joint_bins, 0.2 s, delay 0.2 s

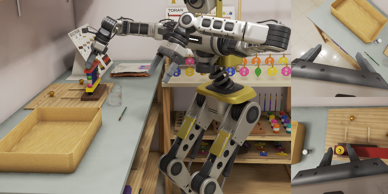R joints 93 70 -80 121 -114 92 73, 460 -327 176, 48 -22 -85, -41 -91 0, 44. L joints 120 64 -100 123 -97 74 50, 463 227 236, 58 -11 -81, -18 -98 0, 110. Torso joints 316. Base. Camera 1240 1313 591, -53 -79 -31, -83 56 -4

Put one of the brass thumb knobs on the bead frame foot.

131 146 135 126 137 125 104 102 128 128 128 128 128 128 128 255 128 128 128 128
